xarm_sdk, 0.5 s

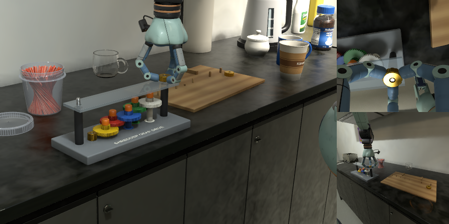R 345 278 104, 0 0 -100, -57 -82 0, 22, tips 0 -20 131, 17 9 131, -16 9 131. Base. Camera -505 1048 447, 69 -64 -34, -67 -74 3
arm.set_servo_cartesian([345.3, 278.4, 104.1, -179.8, 0.1, -34.4])
arm.set_gripper_position(133)
arm.move_thumb(0.0, -19.9, 131.4)
arm.move_index(16.6, 9.1, 131.5)
arm.move_middle(-16.0, 9.5, 131.4)
base.move(0.0, 0.0, 0.0)

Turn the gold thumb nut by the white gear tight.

arm.set_servo_cartesian([345.8, 279.3, 104.8, -179.8, 0.0, -24.8])
arm.set_gripper_position(174)
arm.move_thumb(0.0, -24.6, 131.9)
arm.move_index(20.1, 10.8, 132.4)
arm.move_middle(-19.7, 11.9, 132.1)
base.move(0.0, 0.1, 0.0)
